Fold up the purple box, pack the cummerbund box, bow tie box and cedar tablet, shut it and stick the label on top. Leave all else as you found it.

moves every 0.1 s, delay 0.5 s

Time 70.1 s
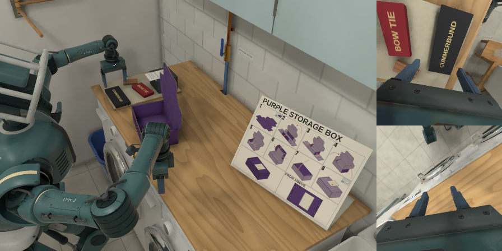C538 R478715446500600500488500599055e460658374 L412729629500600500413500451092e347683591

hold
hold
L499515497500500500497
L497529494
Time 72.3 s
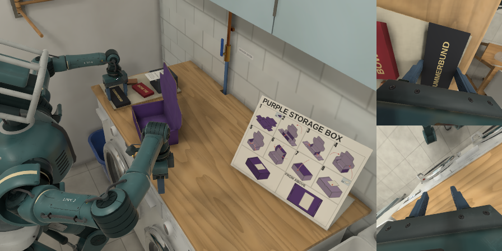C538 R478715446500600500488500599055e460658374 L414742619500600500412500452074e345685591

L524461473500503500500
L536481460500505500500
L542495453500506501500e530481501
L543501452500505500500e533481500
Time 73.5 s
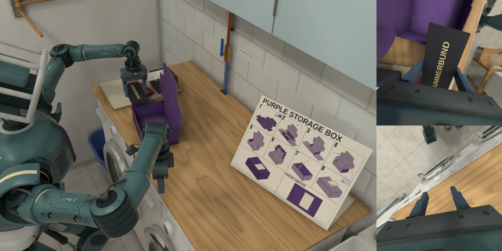C538 R478715446500600500488500599055e460658374 L445718586499600500407499463073e368672591

L508507475
hold
hold
hold
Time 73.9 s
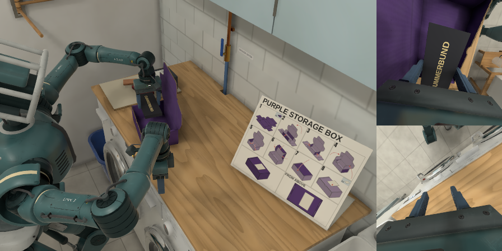C538 R478715446500600500488500599055e460658374 L461720565500600501405500469073e386667586

hold
hold
hold
hold
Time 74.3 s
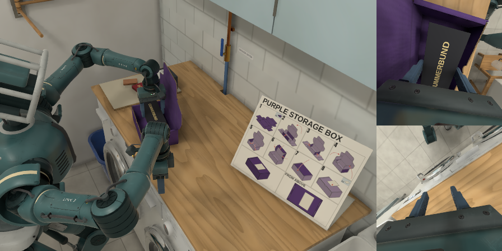C538 R478715446500600500488500599055e460658374 L464723556500600500405500469073e394667583

L500514501
L499530500
L499542500
L500542500e503512501
L500535500
L500524500
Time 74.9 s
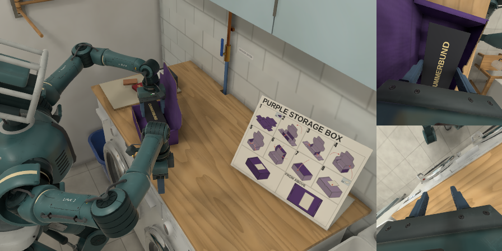C538 R478715446500600500488500599055e460658374 L464723556500600500405500469073e394667584

L500513500
L500504500500500500511
hold
hold
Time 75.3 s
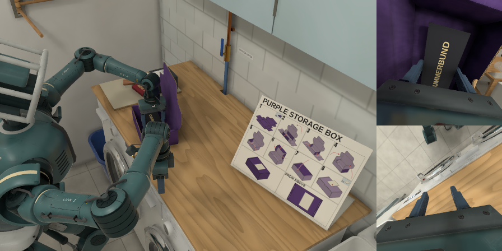C538 R478715446500600500488500599055e460658374 L464740557500600500405500469073e395672584

hold
hold
hold
L500481500
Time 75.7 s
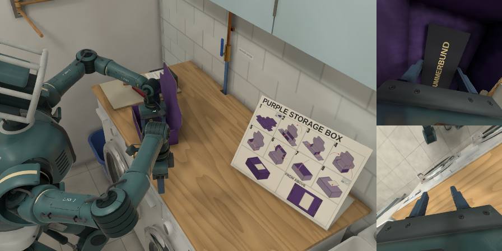C538 R478715446500600500488500599055e460658374 L464744556500600500405500469082e395675584

L500461501
L499446502
L496444506500499500492
L487453520500497500500e480484505
L476468535500495500500
L469484546499494500500
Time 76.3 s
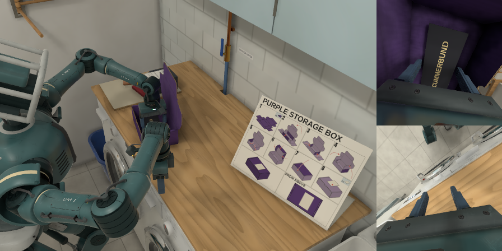C538 R478715446500600500488500599055e460658374 L464739556500600500405500469084e395674584

L469494551500493501500
L475499555500493501500
L482499558500493500500
L487499560500493500500
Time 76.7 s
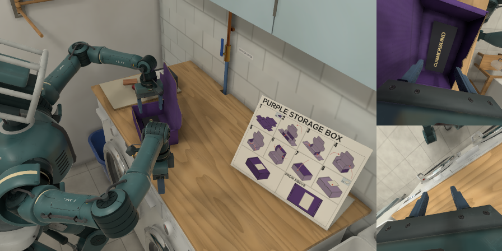C538 R478715446500600500488500599055e460658374 L460719562500600500406501467076e390667585

L490499561501493500500e493500501
L491500561501494501500
L492499561501494500500
L492499561501493500500
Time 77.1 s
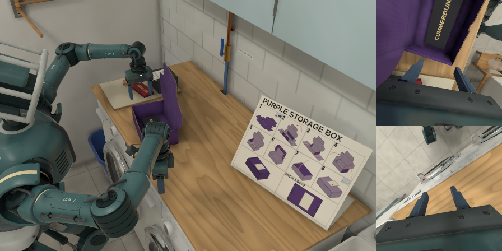C538 R478715446500600500488500599055e460658374 L448716584500600499409500458076e375670590

L493499560501493500500
L493499554501494500500
L493499547501495500500
L494502540501496500500
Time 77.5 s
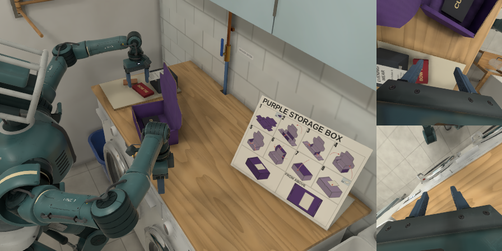C538 R478715446500600500488500599055e460658374 L443715609500600499414500449076e371671591

L496515529501497500500
L498525518
L499519508
L501507502
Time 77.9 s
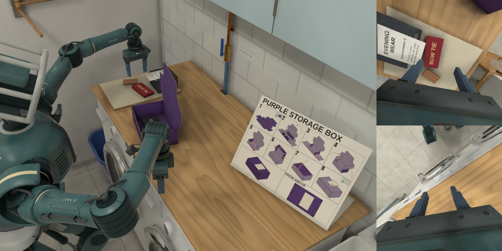C538 R478715446500600500488500599055e460658374 L439715633500600499419499441076e378671590

L501500500
hold
hold
hold
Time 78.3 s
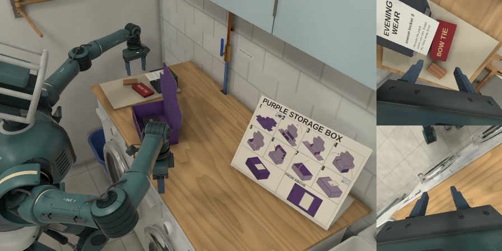C538 R478715446500600500488500599055e460658374 L437722644500600499421499438076e387673587

hold
L501500499
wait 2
L500502500500500500497
L500514500
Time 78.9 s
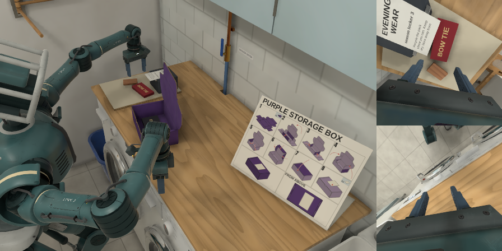C538 R478715446500600500488500599055e460658374 L437722644500600500421500438076e388674587

L500527500
L500536501
L500538501
L500533500
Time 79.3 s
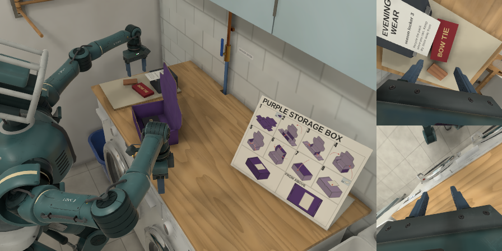C538 R478715446500600500488500599055e460658374 L437722643500600500421500438076e388674587

L500525500
L500513500
L500504500500500500496
hold
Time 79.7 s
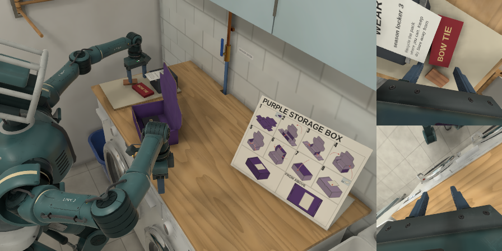C538 R478715446500600500488500599055e460658374 L437734644500600500421500438073e386678588

L500500500500500500496
L500500500
L500500500500500500496
hold
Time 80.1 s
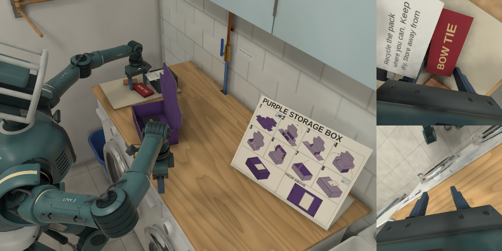C538 R478715446500600500488500599055e460658374 L437742644500600500421500438073e386683589

L500500500500500500496
hold
L500500500500500500496
hold
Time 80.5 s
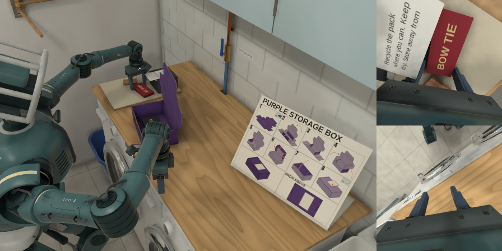C538 R478715446500600500488500599055e460658374 L437742644500600500421500438062e386683589

L498497499500500500496
L490486495
L482472491
L480458490e464480506
L485451489
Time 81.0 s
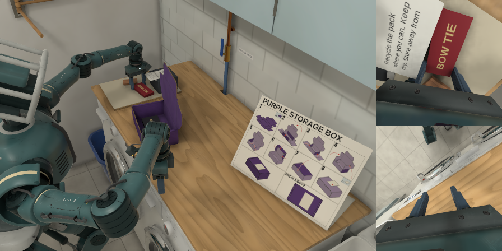C538 R478715446500600500488500599055e460658374 L437742644500600500421500438059e386683589

L497456481499502500500
L508467470500505500500
L517482458500508500500
L522494450500509500500
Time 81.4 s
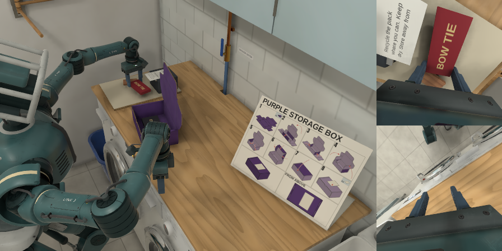C538 R478715446500600500488500599055e460658374 L433735641500600500421500438058e378680591

L524501446499509501500
L525502445499509500500
L525502445499509500500
L524502446499509500500e514494497
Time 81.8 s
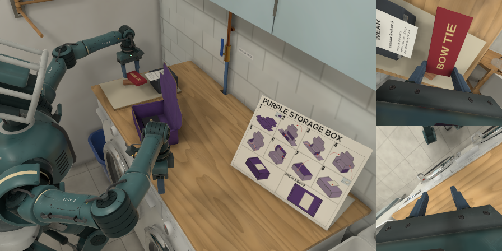C538 R478715446500600500488500599055e460658374 L433718632501600501418501442058e370674591

L525502445499510500500e518490495
L525501446499509500500
L523503446500507500500
L521507447500506500500
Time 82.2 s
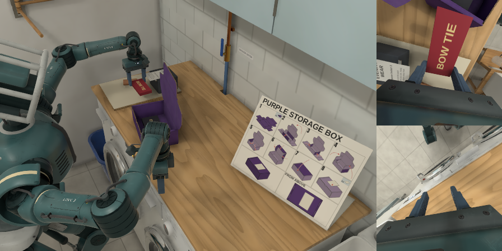C538 R478715446500600500488500599055e460658374 L443718609500600501412500453058e370673591

L517510452
L512510461
L506506478
L502502493
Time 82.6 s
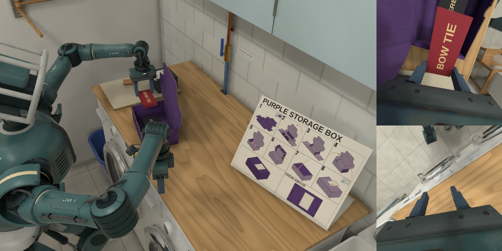C538 R478715446500600500488500599055e460658374 L453719587500600500406500465058e377670590

L501500500
hold
hold
hold
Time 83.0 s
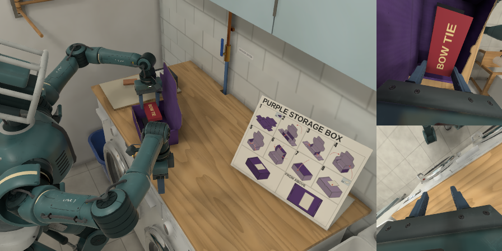C538 R478715446500600500488500599055e460658374 L460722568499600501405500469058e386669587

hold
L499500501
hold
hold
hold
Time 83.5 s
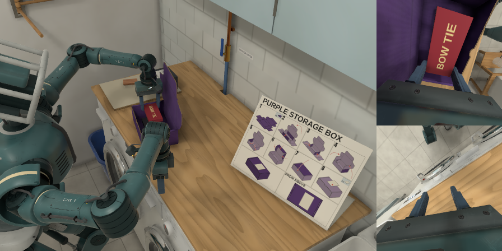C538 R478715446500600500488500599055e460658374 L460723568500600500405500469058e387669586

L501520498
L501540497500499500500
L501546498e503511501
L501536499e501508501
L500520499
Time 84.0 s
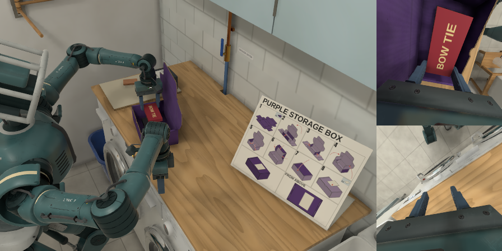C538 R478715446500600500488500599055e460658374 L460723568500600500405500469058e387669587

L499507499500500500511
L500500500
hold
hold
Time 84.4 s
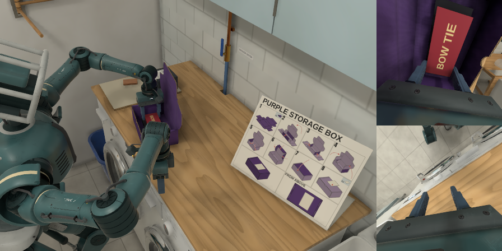C538 R478715446500600500488500599055e460658374 L461737567500600500405500468058e388673587

hold
hold
L500480500
L500460501500500500522
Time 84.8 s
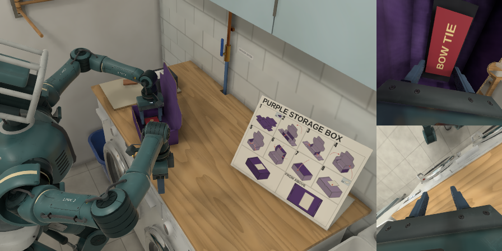C538 R478715446500600500488500599055e460658374 L461741567500600500405500468069e389675587

L499445504
L496445510
L487462528501501500500
L478484545503502501500e473499508
L471498556503503501500e467505510
L469500556503503501500e468507509
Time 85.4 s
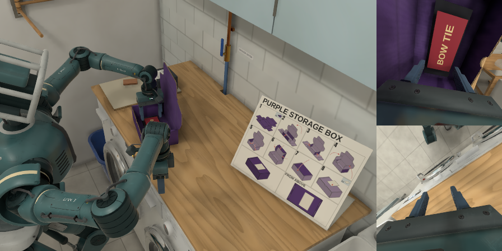C538 R478715446500600500488500599055e460658374 L461732567500600500405500468072e388672587

L468500556504503501500
L469501555504503501500
L469501555504503501500
L470500556504503501500
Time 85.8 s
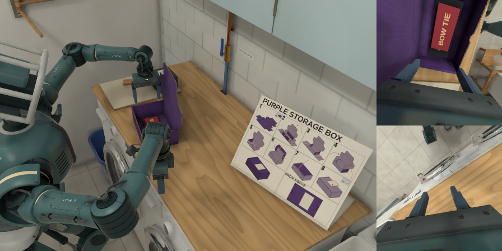C538 R478715446500600500488500599055e460658374 L455717578500600502405500470091e381669588

L472500558504503501500
L477500559503503501500
L484501561503503501500
L490501562504503501500e517493498
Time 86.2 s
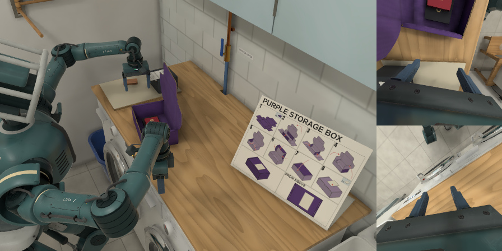C538 R478715446500600500488500599055e460658374 L442717601499600507403501474091e368672591

L494505560504502501500
L497509555504502500500
L499523538503502500500
L500534519
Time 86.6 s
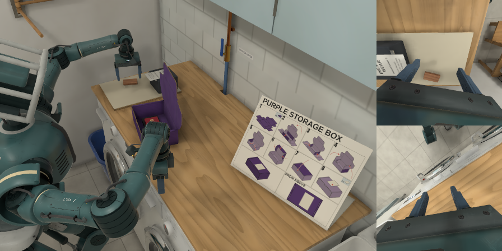C538 R478715446500600500488500599055e460658374 L430717625498599511402500478091e362675592

L501528506
hold
hold
hold
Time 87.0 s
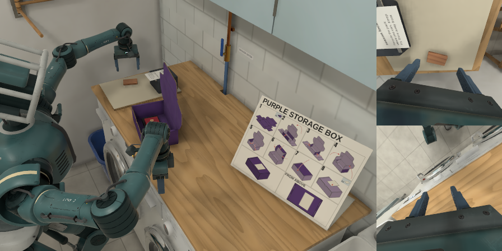C538 R478715446500600500488500599055e460658374 L426719650497599515402500481091e372673591

hold
hold
L500515501500501500497
L500530503
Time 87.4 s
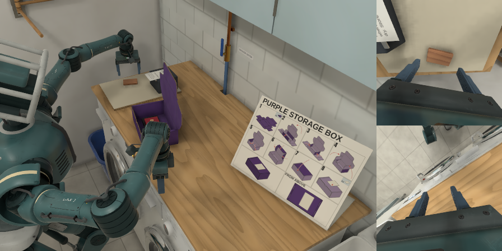C538 R478715446500600500488500599055e460658374 L426729655497599517402500483091e375677591

L500534503500501500500
L501527502500501500500
L500515501
L500505500500500500496
L500500500
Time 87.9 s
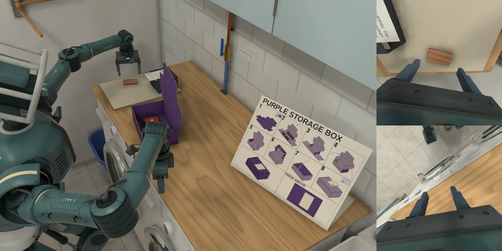C538 R478715446500600500488500599055e460658374 L426730655497599517401500483090e375677591

L500500500500500500496
L500500500
L500500500500500500496
hold
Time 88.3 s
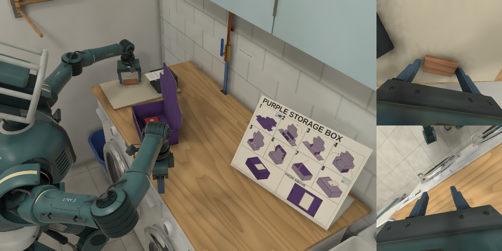C538 R478715446500600500488500599055e460658374 L426742656497599517401500484088e376682591

L500500500500500500496
hold
L500500500500500500496
hold
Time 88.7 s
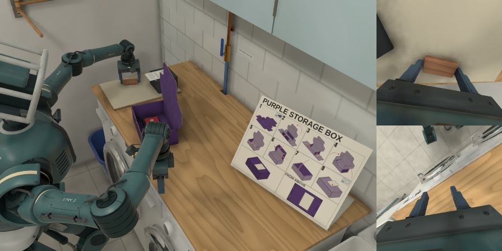C538 R478715446500600500488500599055e460658374 L426742656497599517401500484080e376682591

L500497500
L500482500
L500464500
L501449498
L503446493
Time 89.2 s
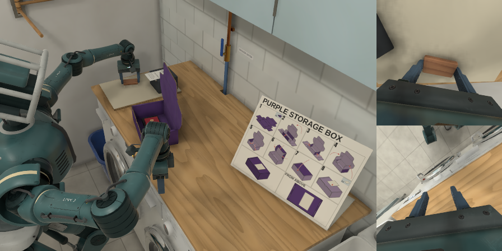C538 R478715446500600500488500599055e460658374 L426742656497599517401500484074e376682591

L507459477500499500500
L512477460500498501500e478490501
L513492448500498501500
L514499443499497500500
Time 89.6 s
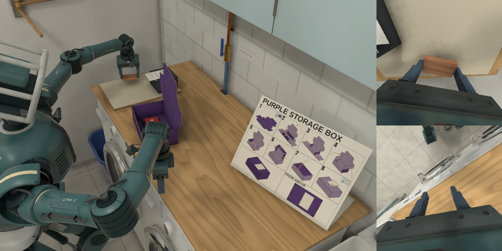C538 R478715446500600500488500599055e460658374 L426732656498599517401500484074e376679591

L513502441499497500500
L513502440499497500500
L513502440499497500500
L513503440499497500500
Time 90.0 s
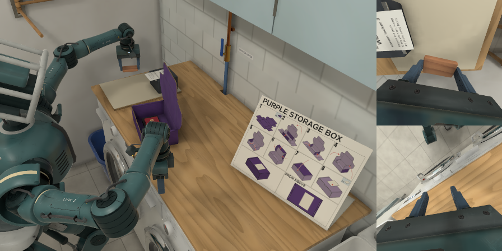C538 R478715446500600500488500599055e460658374 L429717644497598518402500483074e371673591

L514503440499497500500e508493498
L515502441499497500500
L520501443499497500500
L525502445499497501500
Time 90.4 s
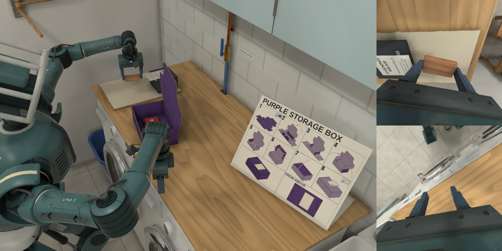C538 R478715446500600500488500599055e460658374 L435717623497598518402500479074e365674592

L531502449499497501500
L535502451500497500500
L534504451
L530507451500499499500e540491482
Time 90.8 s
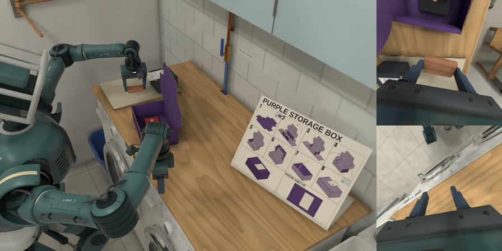C538 R478715446500600500488500599055e460658374 L442717596496598517403501474074e368672591

L522509455e532493484
L514510462e524497487
L507507477499500500500
hold
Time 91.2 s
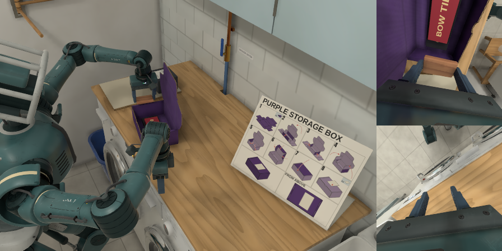C538 R478715446500600500488500599055e460658374 L455718575494598517405500470074e383668587

hold
hold
L500516499
L500532499
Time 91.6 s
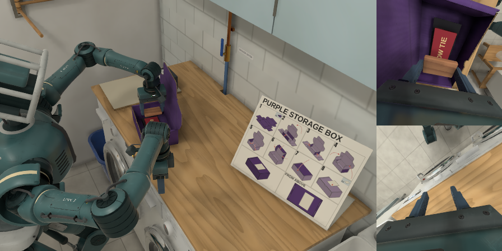C538 R478715446500600500488500599055e460658374 L464722557495598517405500470074e398665581

L500536499
L500528500
L500516500
L500506500500500500510
